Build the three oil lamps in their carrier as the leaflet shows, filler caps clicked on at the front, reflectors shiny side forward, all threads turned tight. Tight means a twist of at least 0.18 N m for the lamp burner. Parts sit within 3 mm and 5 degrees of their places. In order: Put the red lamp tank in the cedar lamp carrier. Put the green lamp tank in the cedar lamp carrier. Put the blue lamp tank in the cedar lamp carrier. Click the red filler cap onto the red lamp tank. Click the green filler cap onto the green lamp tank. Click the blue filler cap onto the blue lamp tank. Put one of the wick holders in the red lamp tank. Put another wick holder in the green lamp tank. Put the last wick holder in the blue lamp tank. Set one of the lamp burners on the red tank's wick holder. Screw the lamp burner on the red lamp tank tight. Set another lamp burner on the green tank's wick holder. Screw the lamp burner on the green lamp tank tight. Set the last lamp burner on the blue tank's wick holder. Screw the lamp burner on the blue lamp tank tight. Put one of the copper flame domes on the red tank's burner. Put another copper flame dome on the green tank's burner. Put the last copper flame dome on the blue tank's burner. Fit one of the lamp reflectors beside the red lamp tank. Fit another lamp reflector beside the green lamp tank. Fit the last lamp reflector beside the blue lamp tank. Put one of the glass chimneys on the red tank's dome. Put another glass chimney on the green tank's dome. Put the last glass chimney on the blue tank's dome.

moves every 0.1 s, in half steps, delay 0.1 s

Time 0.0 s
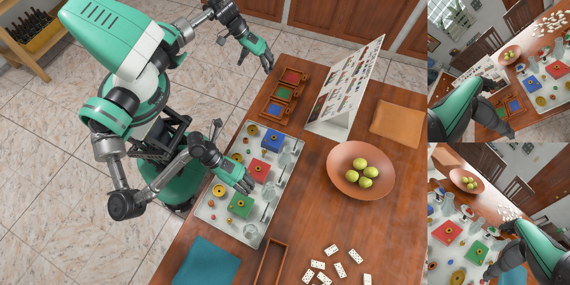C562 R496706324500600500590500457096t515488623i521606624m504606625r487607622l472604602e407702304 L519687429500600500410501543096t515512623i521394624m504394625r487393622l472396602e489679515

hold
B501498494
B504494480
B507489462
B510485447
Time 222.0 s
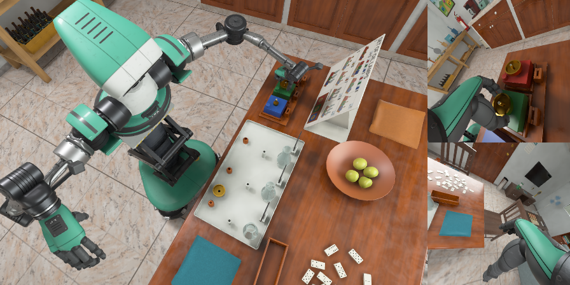C562 R404663274500600500552500415096t515488623i521606624m504606625r487607622l472604602e337680299 L562749458500600500516500401049t515486624i524422625m506422625r490460565l479461559e502690488

L500500500500596500500t500482497r500500497
L500500500500606500500t500481497i499511499m500510498r500500497l501499497
L500500500498608501500r500500497
L500500500498608501500r500500497l500500498
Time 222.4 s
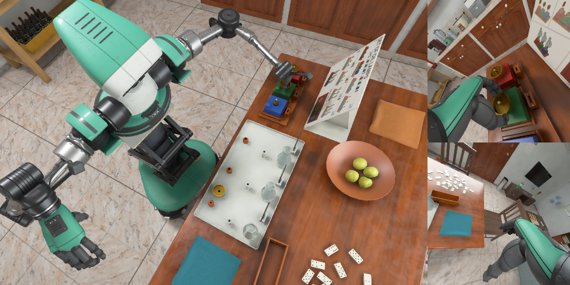C562 R404663274500600500552500415096t515488623i521606624m504606625r487607622l472604602e337680299 L562749458500600500460500408047t515484624i524422625m506422625r490460562l479461556e495689498

L500500500498606501500r500500497l500500498e427492565
L499500498498606501500
L499500498498608501500t502481497r500499498l500499498e428498547
L499502498497606499500
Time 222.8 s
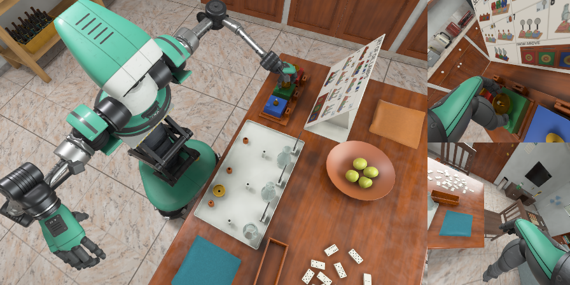C562 R404663274500600500552500415096t515488623i521606624m504606625r487607622l472604602e337680299 L562749458500600500408500461047t514484624i524423625m506422625r490460558l479460553e482687510

L499502498496602500500
L499502498497596502500r499499499l500499499
L501502497498588501500
L501502497498584501500
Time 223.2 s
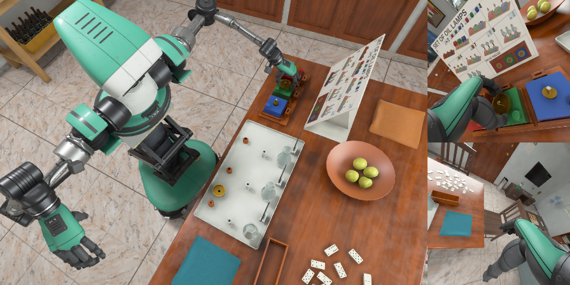C562 R404663274500600500552500415096t515488623i521606624m504606625r487607622l472604602e337680299 L562749458500600500405500532047t514484624i524423625m506422625r490459557l479459552e472685516

L499500498498582501500r500499499
L499502498498584501500
L499502498499590503500
L499502498499600503500
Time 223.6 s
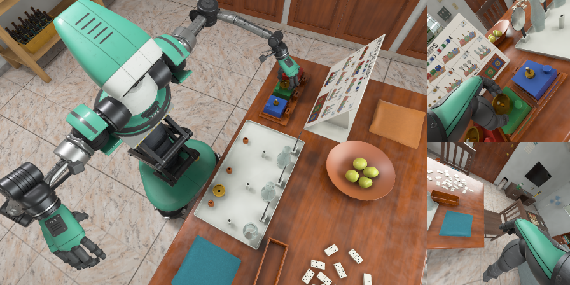C562 R404663274500600500552500415096t515488623i521606624m504606625r487607622l472604602e337680299 L562749458500600500445500584047t514485624i524423625m506423625r490458556l478458551e478687513

L499500498498592501500
L499500498500574500500
L497500499501560502500
L497500499501556502500
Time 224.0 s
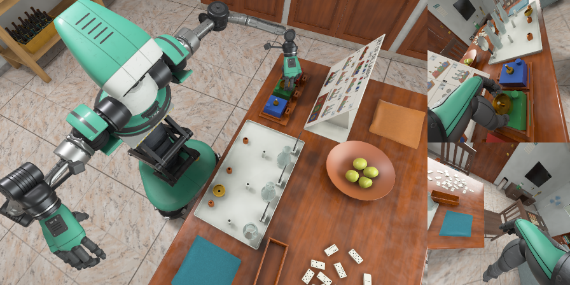C562 R404663274500600500552500415096t515488623i521606624m504606625r487607622l472604602e337680299 L562749458500600499495501600047t516485625i524423625m506424625r490458556l478458551e486688507

L497500499501556502500m500507499r500499500
L497500499501556502500t497480497i500509499
L496500498501540502500
L499500498501520502500t493480496
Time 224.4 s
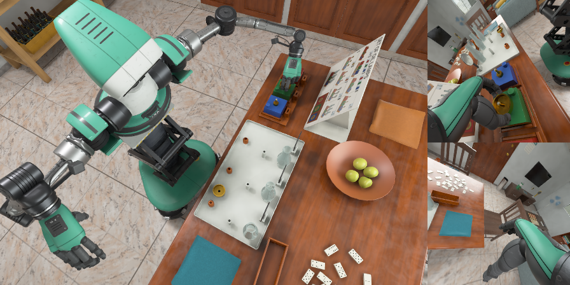C562 R404663274500600500552500415096t515488623i521606624m504606625r487607622l472604602e337680299 L562749458500600499537501593047t520486625i523424625m505424625r490457556l478458551e496688497

L499500498
Lt491480496
hold
L501500497503510501500
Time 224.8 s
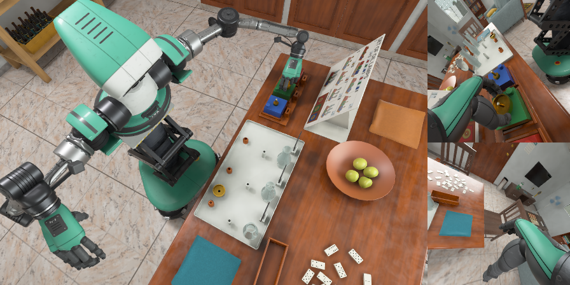C562 R404663274500600500552500415096t515488623i521606624m504606625r487607622l472604602e337680299 L561749458500600499541501591046t520485625i524424625m505424625r490457556l478458551e496689497

L501500497502522499500t490480496i499507499m502507498
L501500497500530500500
L499500498501532502500t488480496e520496471
L501500497503524501500
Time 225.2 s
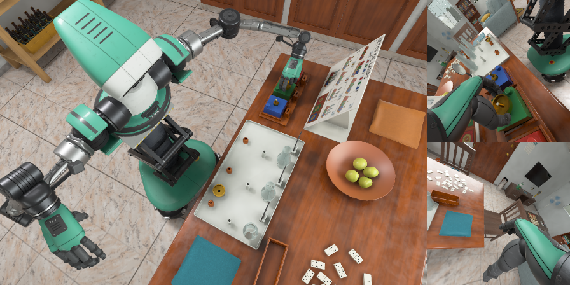C562 R404663274500600500552500415096t515488623i521606624m504606625r487607622l472604602e337680299 L561749458500600499553501585046t519485625i524425625m506423625r490457556l478458551e499689493

hold
L501504497
hold
Lt494483497i500505499m500507498
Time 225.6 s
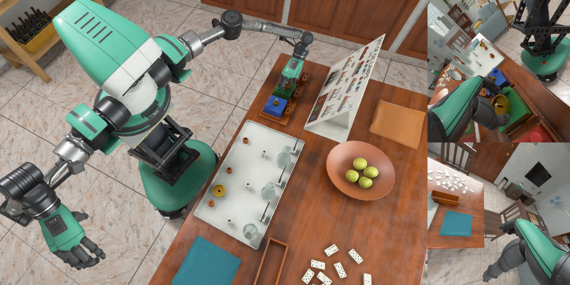C562 R404663274500600500552500415096t515488623i521606624m504606625r487607622l472604602e337679299 L561749458500600500558500581046t517485625i523425625m507423625r490457556l478458551e500688492

Lt496492499i500502500m500503500
L501500497t500501500i500499500m500500501
L501498497m500499500
L501496497t499501500i500498500m500498500
L499482498t499501500i500498500m500497499
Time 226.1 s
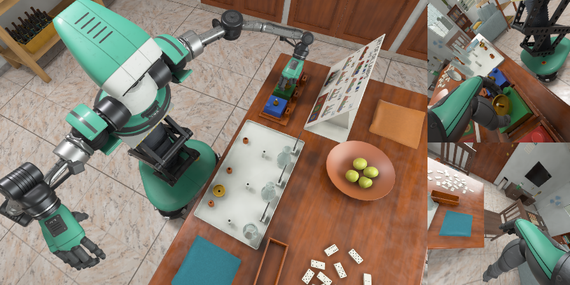C562 R404663274500600500552500415096t515488623i521606624m504606625r487607622l472604602e337679299 L562749458500600500559500581050t517488625i524424625m507422626r490457556l478458551e500688492

L495462496t499503500i500496500m500496500
L482454476500494500500t499508500i500490500m500491500r500502503l500501501
L467456447500484500500t499511500i500486500m500488500r500503504l500502505
L452472424500478500500t499508500r500502507l500501504
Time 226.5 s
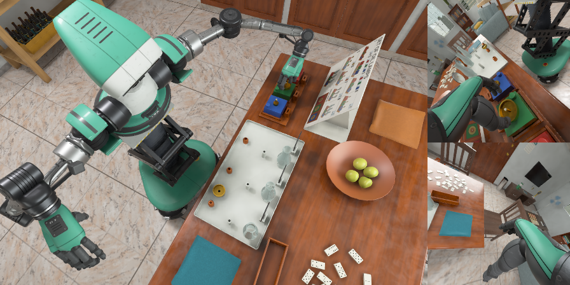C562 R404663274500600500552500415096t515488623i521606624m504606625r487607622l472604602e337679299 L559742454500600500557500582063t516493625i524416626m507415625r490458558l478459552e499687493

L442486411500474500500l500501503
L438502404498472501500i500498500r500500504l500500502
L437508403498472501500
L437510403498472501500r500500502l501500502
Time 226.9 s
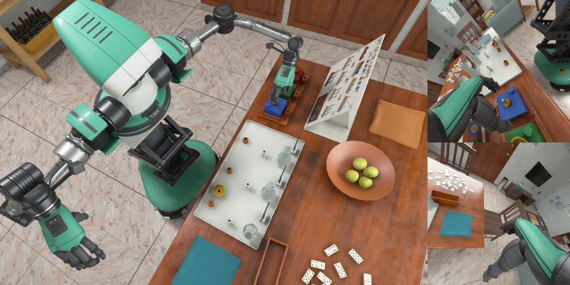C562 R404663274500600500552500415096t515488623i521606624m504606625r487607622l472604602e337679299 L546740434500600501539499592077t515499625i524407626m507408625r490460564l478460557e492687502

L437510403498470501500r500500502
L438510404498470501500l500500502
L438510404498472501500l500500502
L437510403499472498500
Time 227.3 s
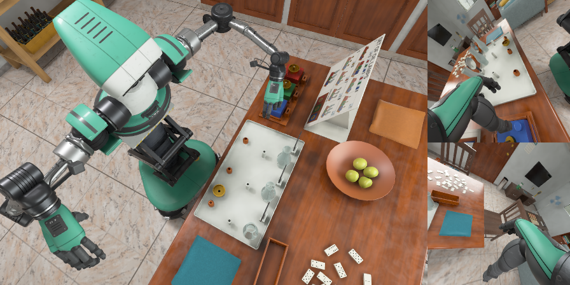C562 R404663274500600500552500415096t515488623i521606624m504606625r487607622l472604602e337679299 L534742417499600501522499598077t515499625i524407626m507408625r490460566l478460559e490687503

L438510402499472498500
L438510402497472499500
L437510403498472501500e535498466
L437510403500472500500m499500500
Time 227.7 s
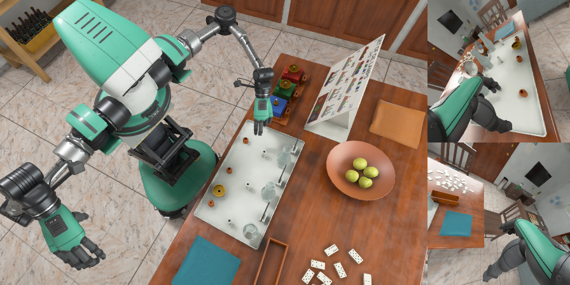C562 R404663274500600500552500415096t515488623i521606624m504606625r487607622l472604602e337679299 L520744395499600500500500600077t515499625i524407626m507408625r490460566l478460560e496687498

L438508402499472498500
L437510403499472498500
L437510403499472498500
L438510402499472498500e550496403
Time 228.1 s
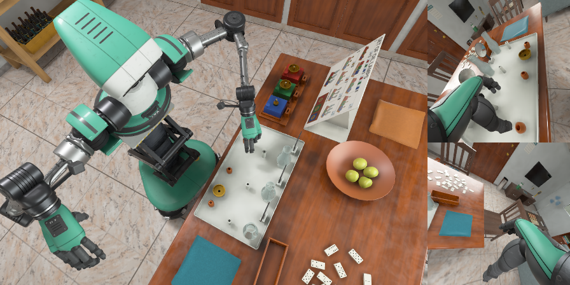C562 R404663274500600500552500415096t515488623i521606624m504606625r487607622l472604602e337680299 L507746375500600501480499598077t515499625i524407626m506408625r490460566l478460560e505687483

L438510402497472499500
L438508402499470498500
L437510403500470500500
L437510403500472500500e515512366
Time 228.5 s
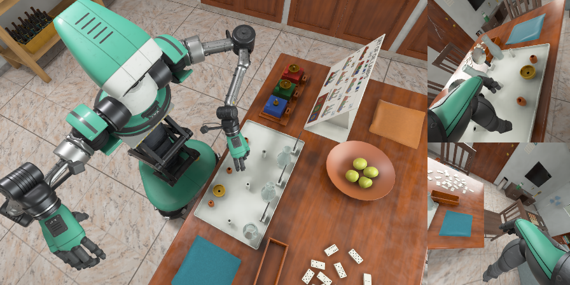C562 R404663274500600500552500415096t515488623i521606624m504606625r487607622l472604602e337680299 L495748358500600500463500593077t515499625i524407626m506408625r490460566l478460560e511687465

L440512403499472498500e501508362
L441518410499474498500e489512365
L444526415499474498500e478522379
L459534438500482500500e478526412
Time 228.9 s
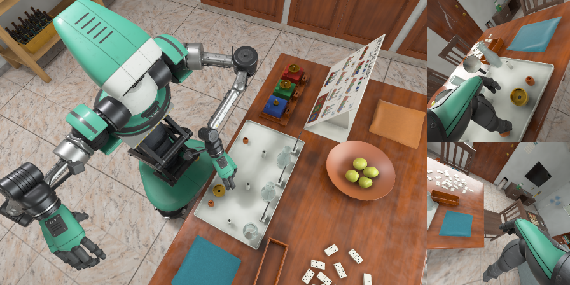C562 R404663274500600500552500415096t515488623i521606624m504606625r487607622l472604602e337680299 L481752337500600500445500583077t515499625i524407626m506408625r490460566l478460560e510691431

L477536467498490501500e485522453
L493530493
L500512500
L502500499499500498500
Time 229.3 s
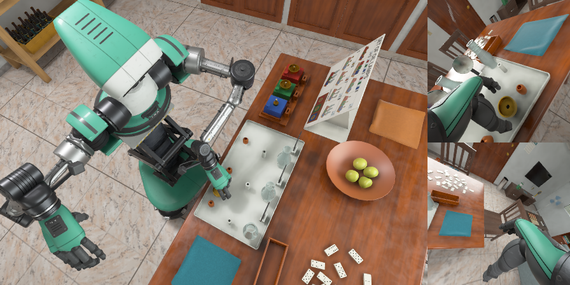C562 R404663274500600500552500415096t515488623i521606624m504606625r487607622l472604602e337680299 L478757333499600500441500581077t515499625i524407626m506408625r490460566l478460560e508694425

L500500500
hold
hold
hold
L498510501t500498500i500503500m500504500
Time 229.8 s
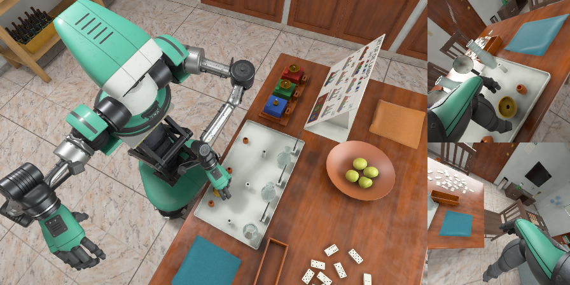C562 R404663274500600500552500415096t515488623i521606624m504606625r487607622l472604602e337680299 L478757333500600500441500581077t515499625i524407626m506408625r490460566l478460560e508694425

L498522501t500497500i500504500m500505500
L498528501t500497500i500504500m500505500
L498526501t500497500i500504500m500505500
L498520501t500497500i500504500m500505500
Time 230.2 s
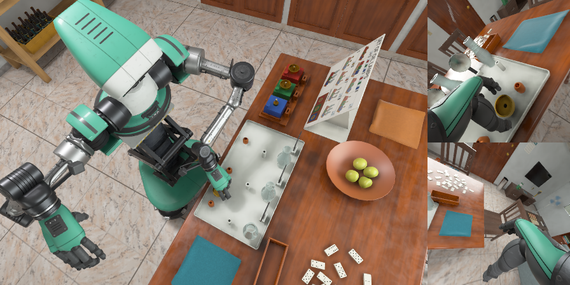C562 R404663274500600500552500415096t515488623i521606624m504606625r487607622l472604602e337680299 L478762333500600500441500581070t515497625i524411626m506413625r490460566l478460560e508696425

L500512500t500497500i500504500m500505500
L500504500t500497500i500504500m500505500
Lt500497500i500505500m500505500
Lt500497500i500505500m500505500
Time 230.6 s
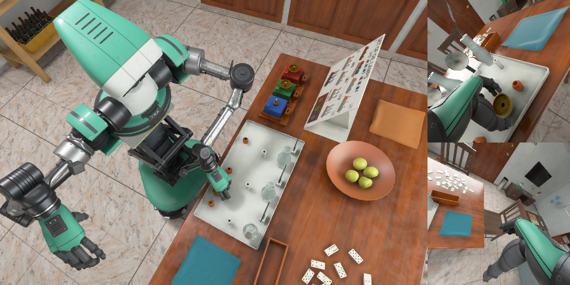C562 R404663274500600500552500415096t515488623i521606624m504606625r487607622l472604602e337680299 L478764333500600500441500581059t515493625i524417626m506420625r490460566l478460560e507698424

Lt500496500i500505500m500505500
Li500505500m501505500
Lt500496500i500505500m501505500
Lt500496500i500505500m501500500
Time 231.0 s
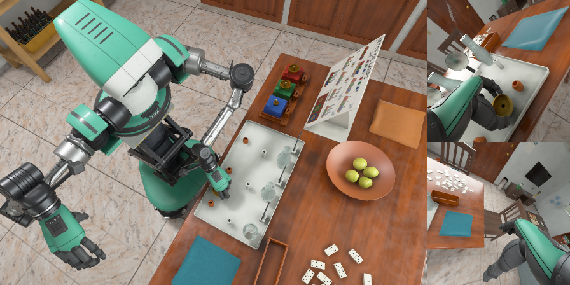C562 R404663274500600500552500415096t515488623i521606624m504606625r487607622l472604602e337680299 L478764333500600500441500581051t515490625i524423626m506424625r490460566l478460560e507698424

Lt499500500i500505500m500499500
Lt500498500i500501500m499502500
Lt500492499i500503499m499505499r500500498l501500499
Lt501486499i499505499m500507498r500500497l501500497
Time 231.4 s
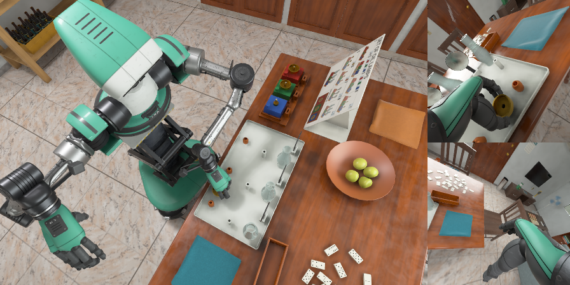C562 R404663274500600500552500415096t515488623i521606624m504606625r487607622l472604602e337680299 L478764333500600500441500581050t515490625i524425626m506425626r490460566l478460560e507698424

L500496500t501486499i499506499m500507498
L501490502t501485499i499508499m500508498r500500497l500500497
L504474507500496500500r500500497
L510460515500490500500r500500497l500500498
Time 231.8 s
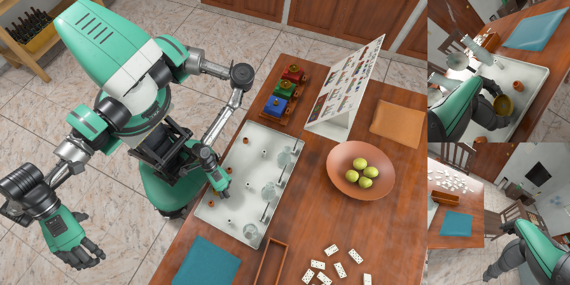C562 R404663274500600500552500415096t515488623i521606624m504606625r487607622l472604602e337680299 L478763333500600500441500580048t515488625i524426625m506426625r490460562l479460556e507697425

L524450539500472500500r500500497l501499498e510472524
L542448563500454500500e514472538
L554456582500442500500r500499497l500499498e514478548
L559468590503436501500e513488551
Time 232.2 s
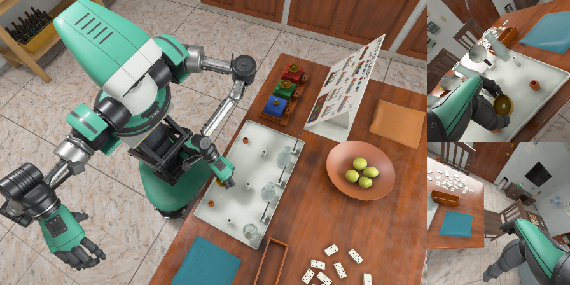C562 R404663274500600500552500415096t515488623i521606624m504606625r487607622l472604602e337680299 L484753342500600499424501565048t515489625i524426625m506426625r490460559l479459554e510693430

L562474591503432501500e510492550
L562480591502432499500r499499498l500499498e507496550
L563480593502432499500e504496552
L561480594502432499500e503498554
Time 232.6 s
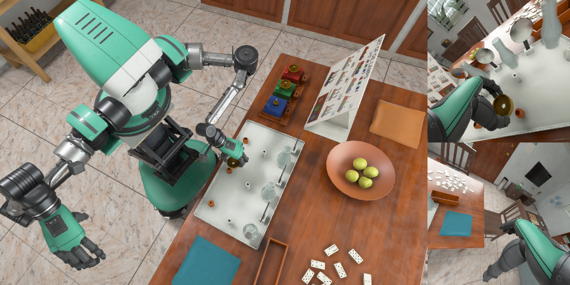C562 R404663274500600500552500415096t515488623i521606624m504606625r487607622l472604602e337680299 L497748360500600499403500524048t515489625i524426625m506426625r490459557l478458552e512691440

L561480594503432501500r500498499e502492553
L561482594503432501500e501474551
L563480593502432499500e499454550
L563478593502432499500e495444548
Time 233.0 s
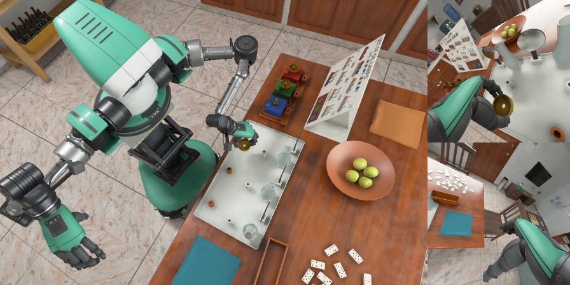C562 R404663274500600500552500415096t515488623i521606624m504606625r487607622l472604602e337680299 L512744381500600499404500471048t515489625i524426625m506426625r490457556l478458551e513686455

L562478596503432501500e490444549
L562478596503430501500e488448548
L562478596502430499500e485454547
L561480594502432499500e485476545
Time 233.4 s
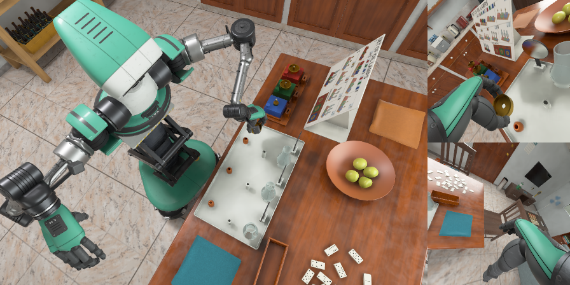C562 R404663274500600500552500415096t515488623i521606624m504606625r487607622l472604602e337679299 L523740398500600499425499434048t515489625i524426625m506426625r490457556l478458551e511678463

L563478593502432499500e486494546
L563480593503432501500e487504543
L562482596503432501500e488504538
L561484594502432499500e489490531
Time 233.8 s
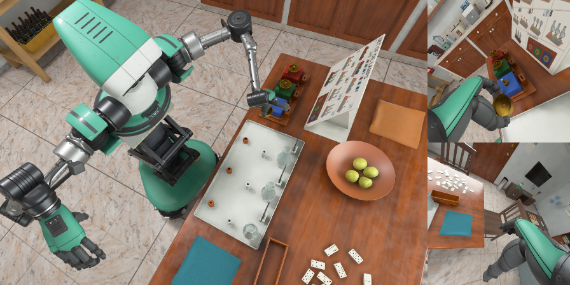C562 R404663274500600500552500415096t515488623i521606624m504606625r487607622l472604602e337679299 L536736416500600500463500407048t515489625i524426625m506426625r490457556l478458551e509675472

L557494587502438499500e490492522
L548500574499446498500e493496519
L531520549500464500500e499504506
L515528524502484499500
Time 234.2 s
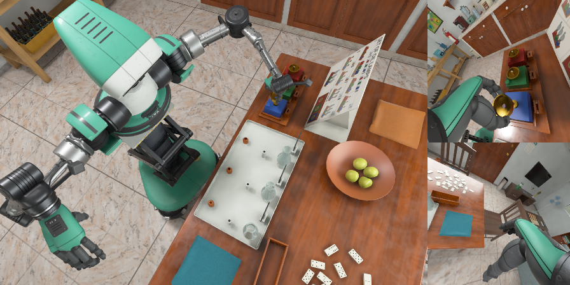C562 R404663274500600500552500415096t515488623i521606624m504606625r487607622l472604602e337680299 L547736433500600499506499400048t515489625i524426625m506426625r490457556l478458551e506675478

L504520507502496499500
hold
hold
hold
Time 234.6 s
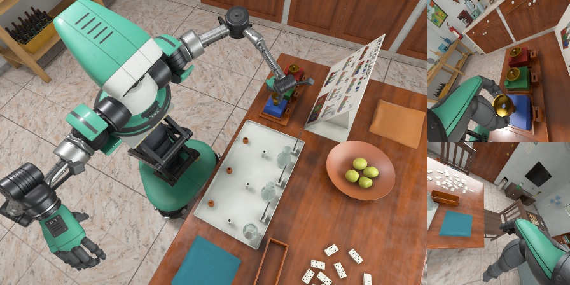C562 R404663274500600500552500415096t515488623i521606624m504606625r487607622l472604602e337680299 L548739434500600500508500400048t515489625i524426625m506426625r490457556l478458551e506676478

hold
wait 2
L500508500
L499516503
L499518503
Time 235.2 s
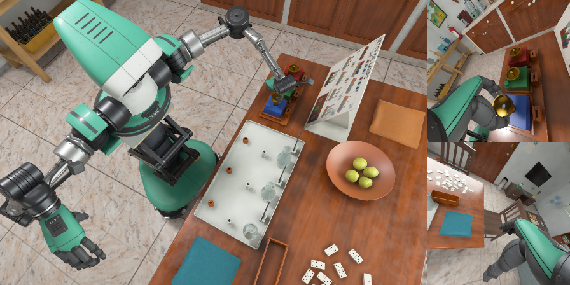C562 R404663274500600500552500415096t515488623i521606624m504606625r487607622l472604602e337680299 L548741434500600500508500400048t515489625i524426625m506426625r490457556l478458551e507676478

L499516503
L500518500
L500520500
L498514501
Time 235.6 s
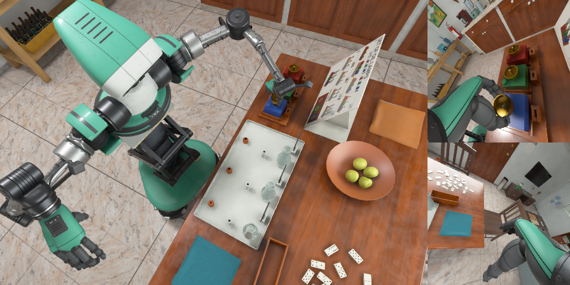C562 R404663274500600500552500415096t515488623i521606624m504606625r487607622l472604602e337680299 L548745435500600500508500400048t515489625i524426625m506426625r490457556l478458551e507677478

hold
hold
hold
L500504500
L500510500
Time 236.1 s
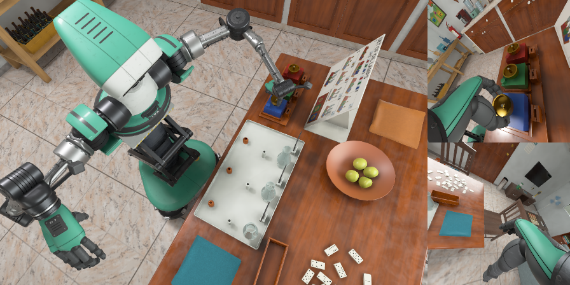C562 R404663274500600500552500415096t515488623i521606624m504606625r487607622l472604602e337680299 L548746435500600500508500400048t515489625i524426625m506426625r490457556l478458551e507678478

L500512500
L500510500
L500508500
L500506500
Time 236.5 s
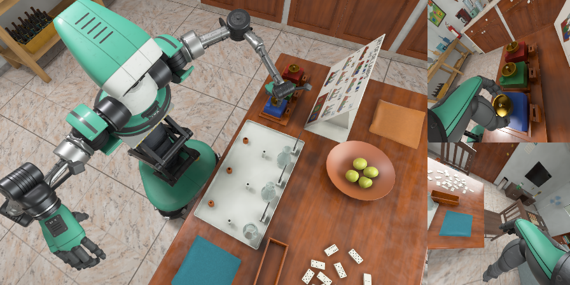C562 R404663274500600500552500415096t515488623i521606624m504606625r487607622l472604602e337680299 L548748435500600500508500400048t515489625i524426626m506426625r490457556l478458551e507678477

L500504500
hold
hold
L500504500500512500500
L500504500500528500500
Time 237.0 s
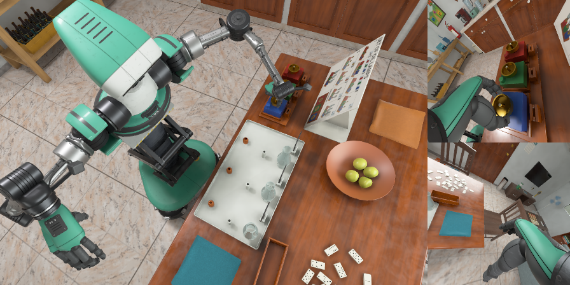C562 R404663274500600500552500415096t515488623i521606624m504606625r487607622l472604602e337680299 L548748435500600500508500400048t515488625i524426626m506426625r490457556l478458551e507678477

L503504501500560500500e486496530
L503504501498590501500
L502504499499606503500
L502504499501610502500
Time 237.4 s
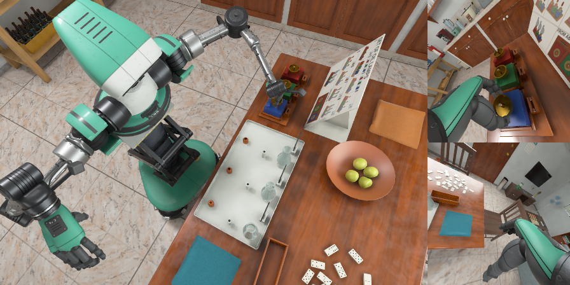C562 R404663274500600500552500415096t515488623i521606624m504606625r487607622l472604602e337679299 L548748435500600499462499408047t516488625i524426626m506426625r490457556l478458551e502679487

L502504496500610500500
L501504497500610500500
L501504497500610500500
L501504497498610501500
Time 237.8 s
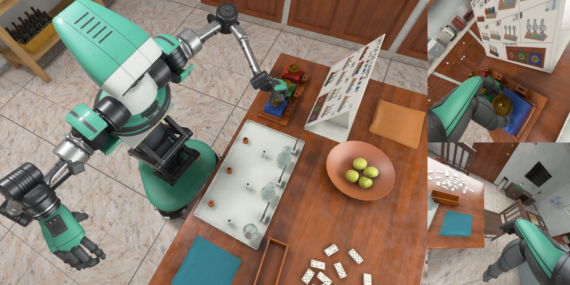C562 R404663274500600500552500415096t515488623i521606624m504606625r487607622l472604602e337679299 L549748434499600500413499451047t515488625i524426626m506426625r490457556l478458551e494685500

L498504497498610501500
L498504497497610499500
L498504497497606499500
L497504499497600499500e479488515
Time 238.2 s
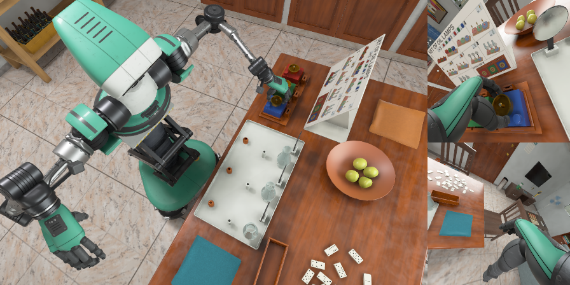C562 R404663274500600500552500415096t515488623i521606624m504606625r487607622l472604602e337679299 L549748433499600500406499535047t515489625i524426625m506426625r490457556l478458551e478694513

L497504499498594501500
L497504499498592501500
L497504499498594501500t500485498m500506499
L497504499498598501500
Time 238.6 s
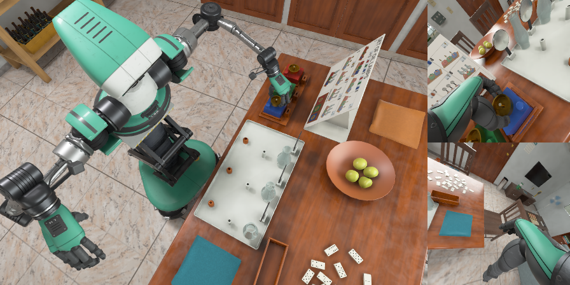C562 R404663274500600500552500415096t515488623i521606624m504606625r487607622l472604602e337679299 L549748433499600501441499580047t515489625i524426625m506426625r490457556l478458551e478691513

L496504500498602501500
L497504502498606501500
L497504502501610502500
L497504502501610502500
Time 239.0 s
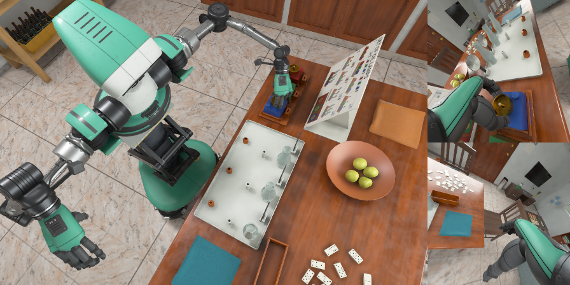C562 R404663274500600500552500415096t515488623i521606624m504606625r487607622l472604602e337679299 L548748433500600500507500600047t515488624i524426626m506426625r490457556l478458551e487688506

L497502502501602502500
L498502501499580503500
L498502501501552502500e531488459
L498502501500526500500
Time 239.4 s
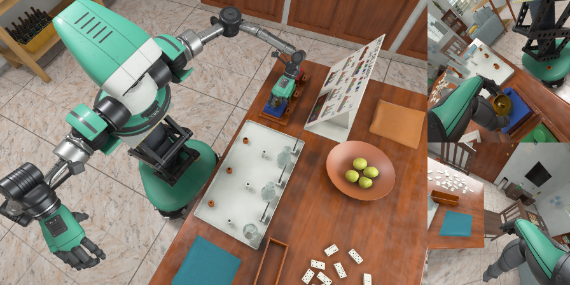C562 R404663274500600500552500415096t515488623i521606624m504606625r487607622l472604602e337680299 L547748433500600500572500570047t515488624i524426626m506426625r490457556l478458551e501685491

hold
hold
hold
L500502500503498501500t500491499i499505499m500504499
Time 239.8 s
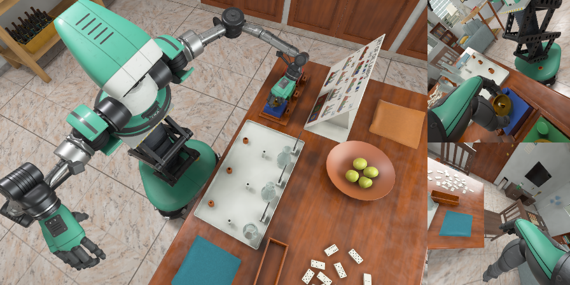C562 R404663274500600500552500415096t515488623i521606624m504606625r487607622l472604602e337680299 L547748433500600500576500565048t515489624i524426626m506426625r490457556l478458551e501684490

L500502500503494501500t500498500i500501500m500501500
L501496502500480500500t500501500i500499500m500499500
L503492501499462498500t500501500i500498500m500498500
L503492501499434498500t500501500i500498500m500498500
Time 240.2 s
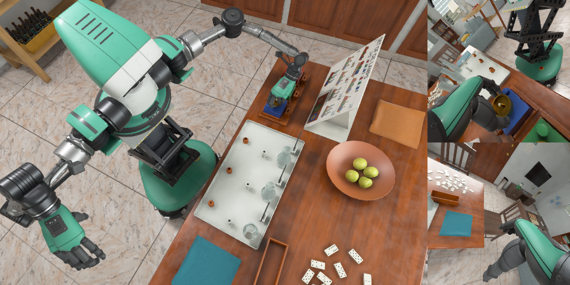C562 R404663274500600500552500415096t515488623i521606624m504606625r487607622l472604602e337680299 L547748433500600501570500572051t515490624i524425626m506425626r490457556l478458551e499685493

L502492499500410500500t501502500i500497500m500498500
L501494502500396500500t500504500i500492500m500492500r500501502l500501501
L501496502499394498500t500502500r500504503l501503503
L501498502499392498500t500498500r500501505l500501504
